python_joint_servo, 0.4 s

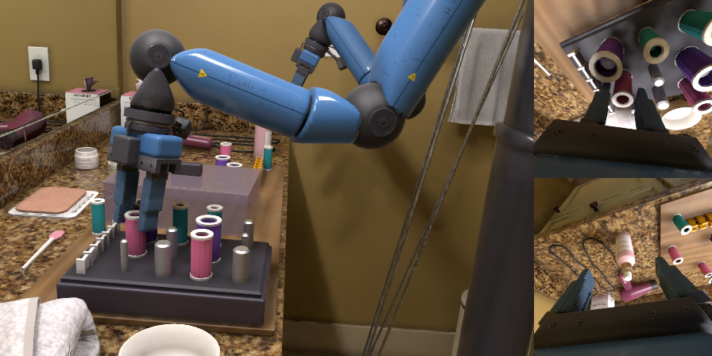R joints 49 -3 133 17 -112 -34, 356 -440 196, 39 -4 -92, 10 99 0, 94. L joints 12 20 90 -9 -102 44, 563 355 116, 10 17 -98, -85 52 0, 39. Torso joints 795. Base. Camera 356 1045 399, 4 -96 -29, -100 -6 6
right.servo_j([0.852, -0.052, 2.317, 0.290, -1.946, -0.601])
right.gripper.move(0.094)
left.servo_j([0.215, 0.351, 1.563, -0.150, -1.772, 0.765])
left.gripper.move(0.039)
torso.move(0.795)
base.move(0.000, 0.000, 0.000)

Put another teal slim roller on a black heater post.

right.servo_j([0.852, -0.051, 2.315, 0.290, -1.946, -0.601])
left.servo_j([0.194, 0.387, 1.612, -0.153, -1.857, 0.747])
left.gripper.move(0.036)
